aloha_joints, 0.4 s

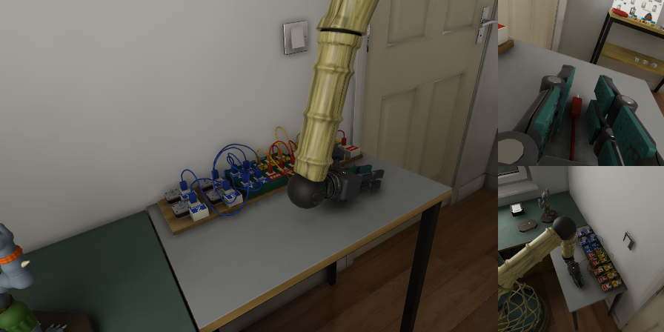R joints 113 -6 20 109 -74 -93 0, 593 -227 751, -4 -97 -24, -100 4 -1, 26. Torso joints 544. Base. Camera 182 390 1174, 76 -46 -46, -56 -82 -11
[1.978, -0.113, 0.354, 1.904, -1.296, -1.617, -0.002, 0.23, 0.544, 0.000, 0.000, 0.000]

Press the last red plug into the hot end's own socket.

[1.978, -0.114, 0.355, 1.902, -1.296, -1.618, -0.003, 0.00, 0.544, 0.000, 0.000, 0.000]
